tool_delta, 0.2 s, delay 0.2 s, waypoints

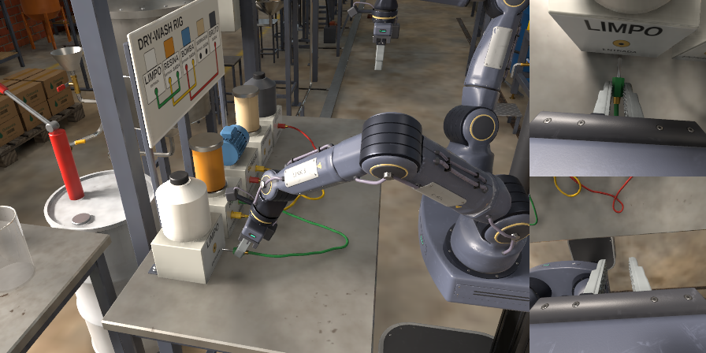R 314 408 1298, -2 100 0, 23 0 97, 32. L -92 720 862, -46 88 12, 24 0 97, 16. Base. Camera 1623, -2 51 86, 100 5 0

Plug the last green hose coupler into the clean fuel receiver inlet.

R500501500500501500500 L506500504500500500484 B500500500
